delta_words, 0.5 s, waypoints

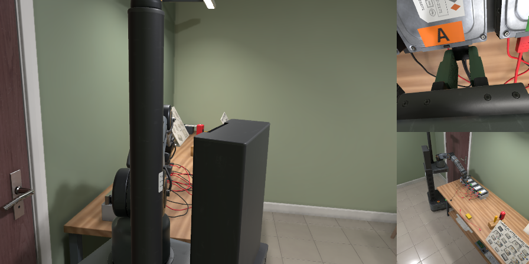R -162 498 1257, -17 98 2, 13 0 99, 20. Base. Camera 598, 1 20 98, 100 -3 0

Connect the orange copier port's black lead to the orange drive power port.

R right 2 near 1 open 15 B500500498
